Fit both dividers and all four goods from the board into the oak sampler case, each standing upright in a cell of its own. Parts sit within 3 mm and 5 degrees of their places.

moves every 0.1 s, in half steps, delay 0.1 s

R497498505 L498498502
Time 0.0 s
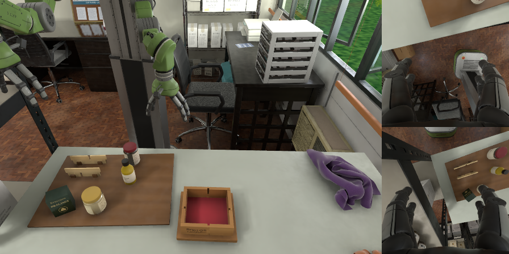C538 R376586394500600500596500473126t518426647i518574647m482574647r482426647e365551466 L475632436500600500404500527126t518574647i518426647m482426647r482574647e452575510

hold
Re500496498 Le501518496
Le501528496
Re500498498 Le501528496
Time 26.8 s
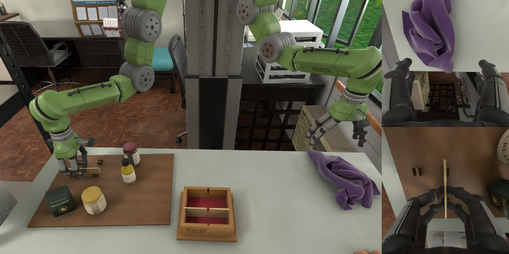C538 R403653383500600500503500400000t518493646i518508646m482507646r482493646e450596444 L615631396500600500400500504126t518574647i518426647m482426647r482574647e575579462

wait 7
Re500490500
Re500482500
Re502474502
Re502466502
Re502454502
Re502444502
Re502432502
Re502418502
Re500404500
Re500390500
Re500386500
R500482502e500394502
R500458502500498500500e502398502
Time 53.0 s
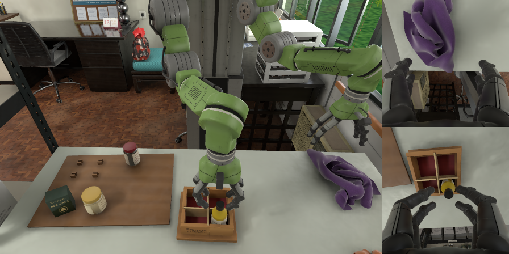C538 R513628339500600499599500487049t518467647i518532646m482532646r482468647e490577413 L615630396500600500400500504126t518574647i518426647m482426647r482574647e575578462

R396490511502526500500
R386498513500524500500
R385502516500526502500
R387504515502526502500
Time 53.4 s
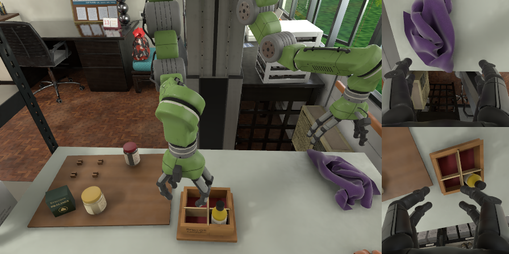C538 R490628341500600499595499469059t518462646i518537646m482537646r482463646e480583416 L615630396500600500400500504126t518574647i518426647m482426647r482574647e575578462

R389504515502526500500
R391504515500528500500
R388504513500528502500
R388504513500528502500
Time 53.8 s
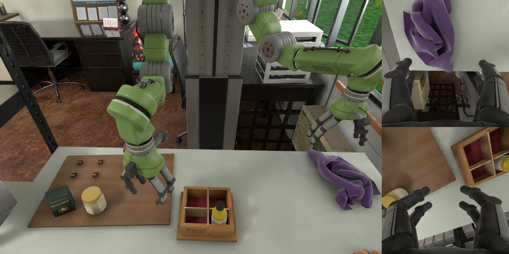C538 R467629344501600500587499451059t518462646i518537646m482537646r482463646e470586419 L615630396500600500400500504126t518574647i518426647m482426647r482574647e575578462

R390504513500528502500
R391504515500528500500
R391504515500526500500
R389504515500526502500
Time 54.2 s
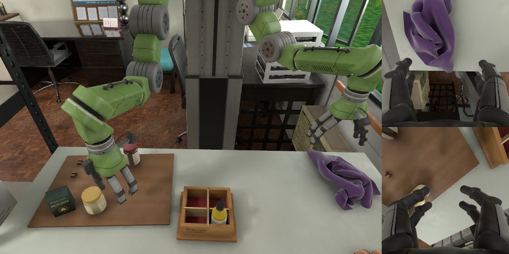C538 R441630347501600500574500433059t518462646i518537646m482537646r482463646e460586420 L615630396500600500400500504126t518574647i518426647m482426647r482574647e575578462

R391504515500528502500
R391502515498526502500
R391504515498522502500
R393506514500522502500
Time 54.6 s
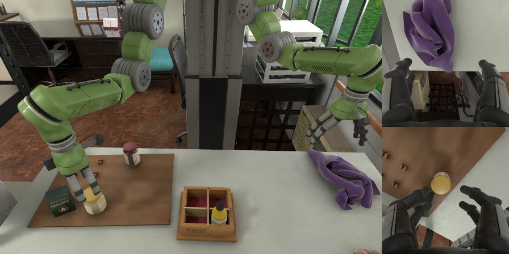C538 R418631350500600500561500421059t518462646i518537646m482537646r482463646e450583420 L615630396500600500400500504126t518574647i518426647m482426647r482574647e575578462

R397508513500524500500
R418514511498524500500
R442518508498524502500
R473514506498516502500
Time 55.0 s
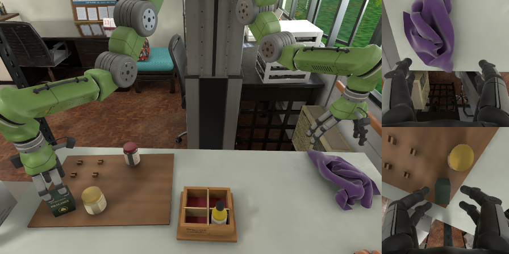C538 R403635352501600501548500412059t518462646i518537646m482537646r482463646e441577418 L614630396500600500400500504126t518574647i518426647m482426647r482574647e575578462

hold
R503498504
R503496504500500502500
hold
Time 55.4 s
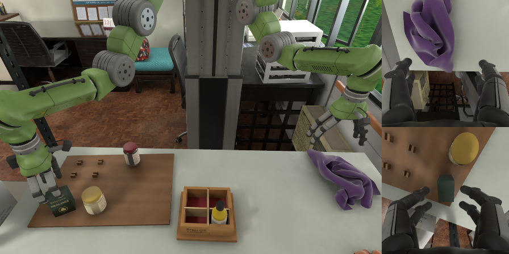C538 R402635352500600500545500411059t518462646i518537646m482537646r482463646e441577419 L615630396500600500400500504126t518574647i518426647m482426647r482574647e575578462

R502502502t500503500i500497500m500497500r500503500
R500518500t500505500i500496500m500495500r500505500
R500534500t500502500i500497500m500497500r500503500
R502544502t500506499i500490499m500490499r500510499
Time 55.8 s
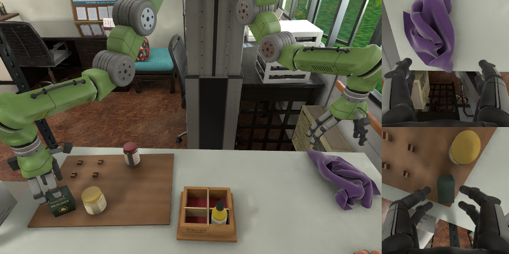C538 R402639351500600501545500411053t518466647i518534646m482534646r482466646e441577418 L615630396500600500400500504126t518574647i518426647m482426647r482574647e575578462

R503542504t500502500i500498500m500498500r500502500
R501524504t500507499i500491499m500491499r500509499
R500506502t500499501i500503501m500503501r500497501
hold
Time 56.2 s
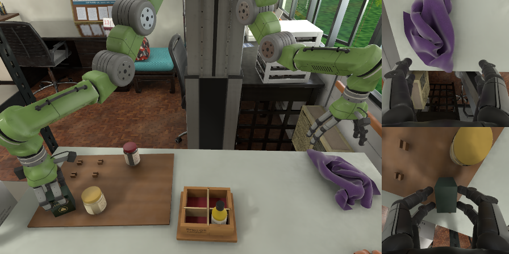C538 R402645351500600501545500411042t518470646i518528646m482528646r482472646e441577418 L615630396500600500400500504126t518574647i518426647m482426647r482574647e575578462

Rt500501501i500499501m500499501r500501501
Rt500505500i500495500m500495500r500505500
hold
Rt500506500i500495500m500494500r500506500
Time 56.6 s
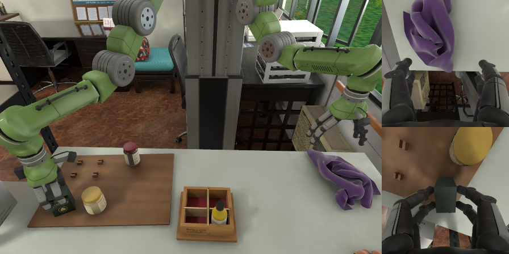C538 R402645351500600500545500411039t518472647i518527647m482527647r482473647e441577418 L615630396500600500400500504126t518574647i518426647m482426647r482574647e575578462

Rt500506500i500498500m500499500r500501500
Rt500503499i500495499m500495499r500505499
Rt500508497i500487496m500486496r500513496
Rt500513495i500479493m500478493r500521493
Rt500514495i500479492m500478492
Ri500480493
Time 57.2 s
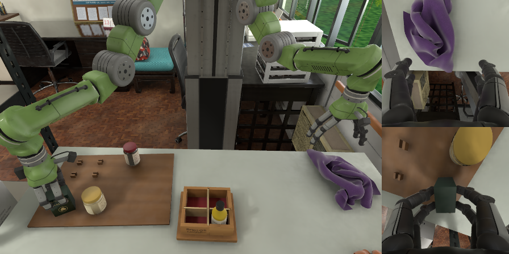C538 R402645351500600500545500411034t518475646i518525646m482525647r482475646e441577418 L615630396500600500400500504126t518574647i518426647m482426647r482574647e575578462

Rm500480493r500520493
Ri500481494
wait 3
R503496504
R505496503
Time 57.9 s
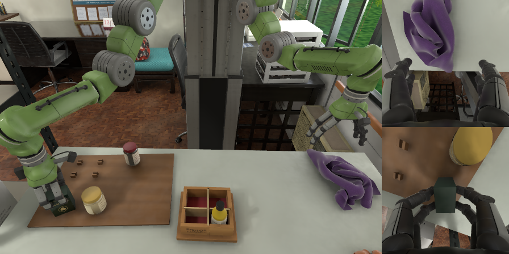C538 R402645352500600500545500411034t518475646i518525646m482525646r482475646e441577418 L615630396500600500400500504126t518574647i518426647m482426647r482574647e575578462

hold
hold
hold
R502472502500502500500
R504444501500504500500
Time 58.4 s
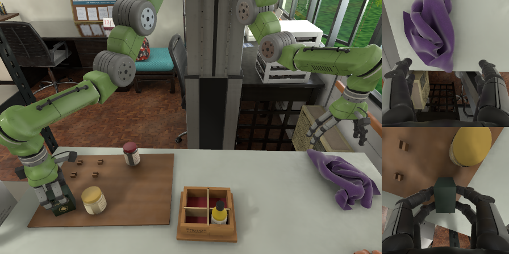C538 R403645352500600500545500411034t518475646i518525646m482525646r482475646e441578419 L615630396500600500400500504126t518574647i518426647m482426647r482574647e575578462

R516416501500510500500
R535404499500514500500
R562412495500516500500
R586434492500518500500
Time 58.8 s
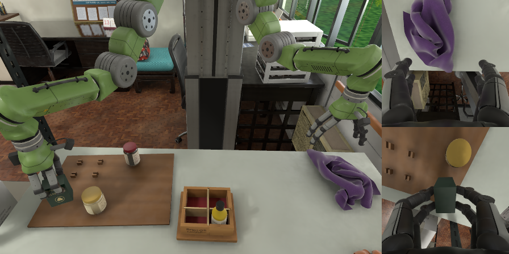C538 R409626351499600499537500407034t518475646i518525646m482525646r482475646e444579418 L614630396500600500400500504126t518574647i518426647m482426647r482574647e575578462

R604464489502518500500
R612484487502516498500
R616500488502514498500
R616506490502512500500
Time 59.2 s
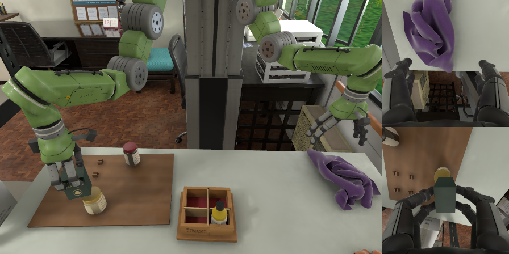C538 R428621348500600499527500404034t518475646i518525646m482525646r482475646e454583418 L615630396500600500400500504126t518574647i518426647m482426647r482574647e575578462

R614506491502512500500
R614508491500514498500
R614506489500514498500
R614506489500512498500
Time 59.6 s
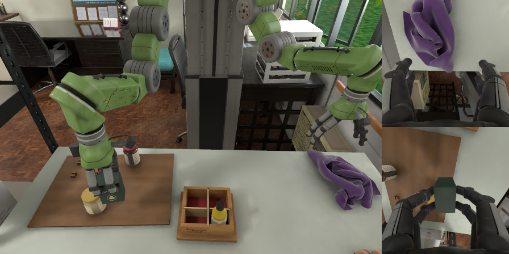C538 R452623345499600500517500402034t518475646i518525646m482525646r482475646e465585418 L615630396500600500400500504126t518574647i518426647m482426647r482574647e575578462

R612506489500512498500
R612508489500512498500
R612506489500512500500
R612506489500512500500
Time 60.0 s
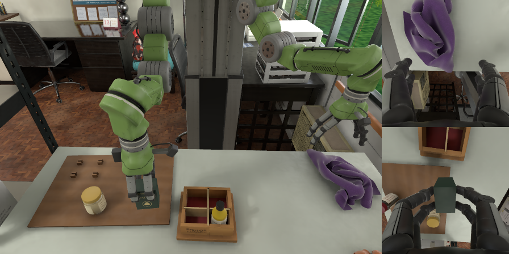C538 R476625342500600500509500400034t518475646i518525646m482525646r482475646e475583416 L615630396500600500400500504126t518574647i518426647m482426647r482574647e575578462

R611510491500510498500
R602514491498510498500
R576522494498512498500
R548524496498510498500
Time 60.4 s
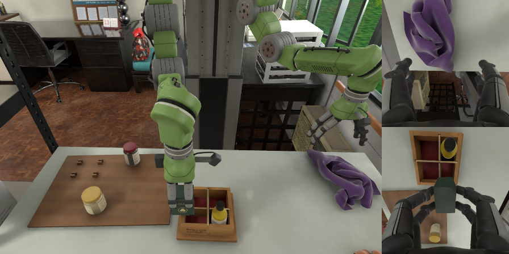C538 R498628339499600500501500400034t518475646i518525646m482525646r482475646e485580413 L615630396500600500400500504126t518574647i518426647m482426647r482574647e575578462

R520516500500506498500
hold
R496500503
hold
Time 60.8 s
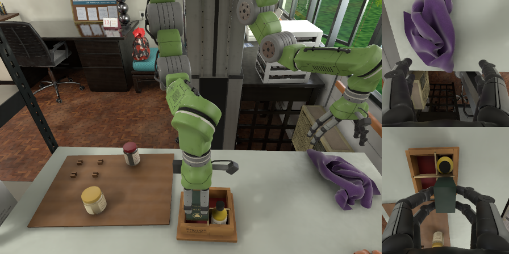C538 R503631339500600500497500400034t518475646i518525646m482525646r482475646e486579413 L615630396500600500400500504126t518574647i518426647m482426647r482574647e575578462

R496498503498500500500
hold
hold
hold
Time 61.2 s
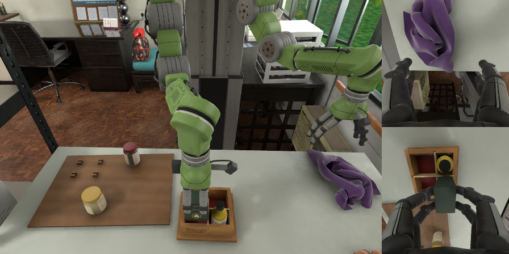C538 R503631339500600500497500400034t518475646i518525646m482525646r482475646e486580414 L615630396500600500400500504126t518574647i518426647m482426647r482574647e575578462

hold
hold
R496498503
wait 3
R496502503
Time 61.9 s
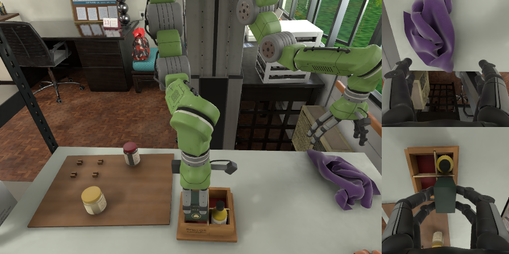C538 R503631339500600500497500400034t518475646i518525646m482525646r482475646e486580414 L615630396500600500400500504126t518574647i518426647m482426647r482574647e575578462

R495506503500498500500
R497512505
R498516502
R498526502
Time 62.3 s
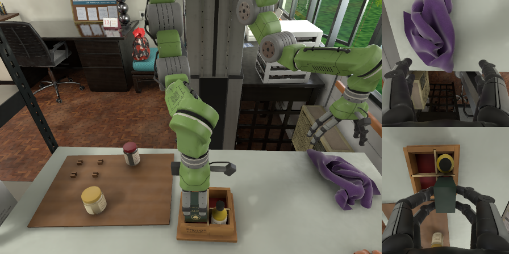C538 R502634339500600500497500400034t518475646i518525646m482525646r482475646e485580414 L615630396500600500400500504126t518574647i518426647m482426647r482574647e575578462

R498532502
R498534502
R498530502
R498522502
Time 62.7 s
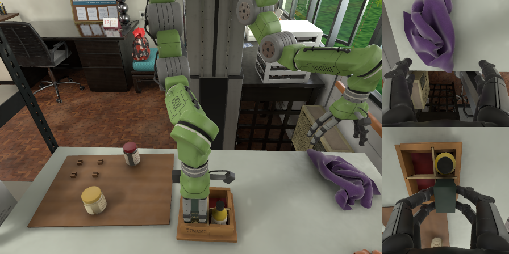C538 R502641339500600500497500400034t518475646i518525646m482525646r482475646e485580414 L615630396500600500400500504126t518574647i518426647m482426647r482574647e575578462

R499514504
R498506502
hold
hold
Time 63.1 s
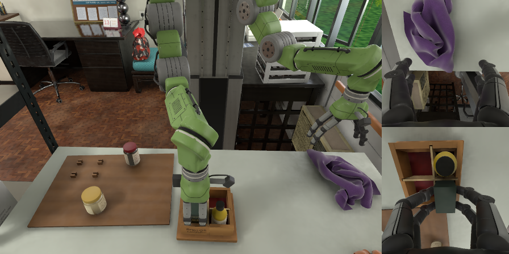C538 R502643339500600500497500400034t518475646i518525646m482525646r482475646e485581414 L615630396500600500400500504126t518574647i518426647m482426647r482574647e575578462

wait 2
Rt500510497i500486496m500485495r500516495
Rt500503499i500495499m500495499r500505499
Rt500499500i500501500m500501500r500499500
Rt500499500i500501500m500501500r500499500
Rt500498500i500501500m500501500r500498500
Rt500498500i500502500m500502500r500498500
Rt500495500i500505500m500506500r500495500
Ri500505500r500495500
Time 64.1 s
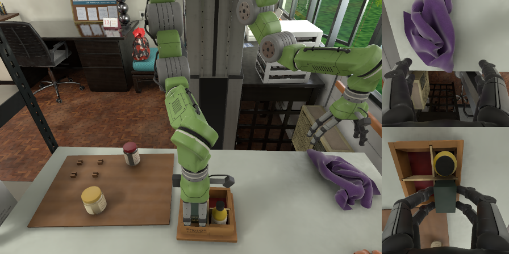C538 R502643339500600500497500400042t518471646i518529646m482529647r482471647e485581414 L615630396500600500400500504126t518574647i518426647m482426647r482574647e575578462

Rm500504500
hold
R499494504t500499500
R499476504
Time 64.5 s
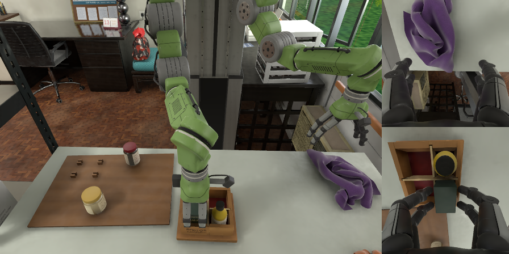C538 R502643339500600500497500400048t518468646i518532646m482532647r482467647e485581415 L615630396500600500400500504126t518574647i518426647m482426647r482574647e575578462

R496456503500498500500t500497500i500503500m500503500r500497500
R486452503500486500500t500492500i500508500m500508500r500492500
R471460506502472500500t500491500i500509500m500509500r500491500
R441472512502464500500
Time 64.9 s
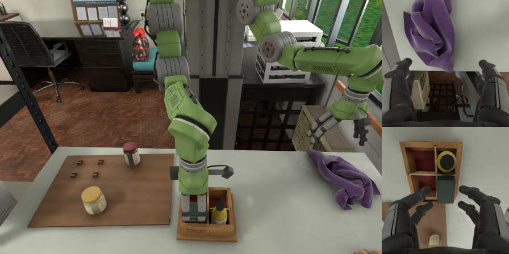C538 R499635339500600500507500400061t518461646i518538646m482538647r482462647e484581415 L615630396500600500400500504126t518574647i518426647m482426647r482574647e575578462

R412480518500464500500
R392490522500466500500
R386498522502466500500
R386500522502464500500
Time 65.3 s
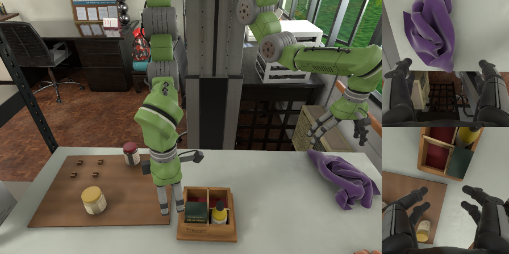C538 R476632344500600500536500407067t518458646i518541646m482541647r482458647e475586419 L615630396500600500400500504126t518574647i518426647m482426647r482574647e575578462

R388500521500462500500
R390502521500462502500
R390502521500462502500
R388502521500464502500
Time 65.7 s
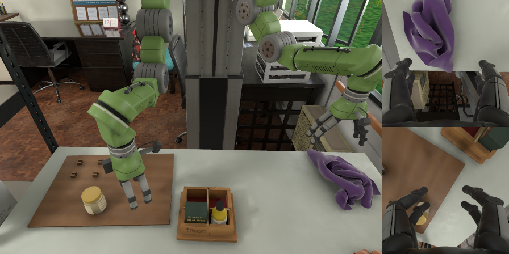C538 R456633347500600500557500418067t518458646i518541646m482541647r482458647e465588422 L615630396500600500400500504126t518574647i518426647m482426647r482574647e575578462

R386500522500466500500
R390504521500466500500
R398508521500466502500
R424514518500466502500
